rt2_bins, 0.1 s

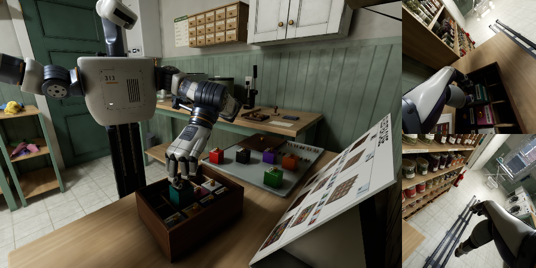R 444 -392 354, 0 0 -100, 42 -91 0, 96, tips 15 -12 123, 21 106 124, 4 106 125, -13 107 122, -28 104 102. L 604 30 122, 1 -2 -100, -41 91 -2, 5, tips 14 -35 124, 24 -55 125, 6 -56 125, -10 -42 59, -22 -40 54. Base. Camera 970 -127 376, -82 48 -32, 51 86 -1

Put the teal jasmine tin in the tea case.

0 128 128 128 128 128 128 0 128 128 128 128 128 128 128 128 128 128 128 128 128 128 128 128 128 120 128 128 128 255 128 128 128 128 128 128 128 128 128 128 128 128 128 128 128 128 128 128
